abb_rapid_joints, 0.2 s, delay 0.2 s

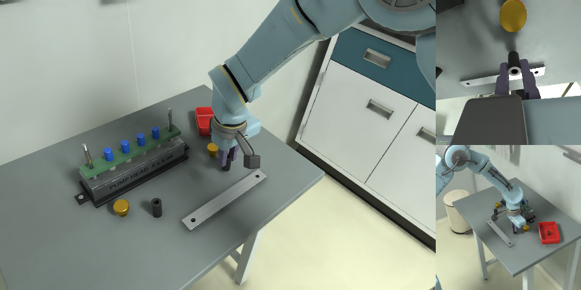R joints -5 48 -8 97 -1 41 -17, 603 -5 47, 0 0 -100, -3 -100 0, 18. Torso joints 529. Camera 297 335 527, 50 -52 -69, -65 -75 8
MoveAbsJ [-4.7,48.3,-7.7,97.2,-1.0,40.9,-17.1], vmax, fine, tool0;
g_MoveTo 18.5;
Set_torso [529.5];

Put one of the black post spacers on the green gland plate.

MoveAbsJ [-7.2,45.2,-9.1,87.8,-6.3,55.7,-18.2], vmax, fine, tool0;
g_MoveTo 0.0;
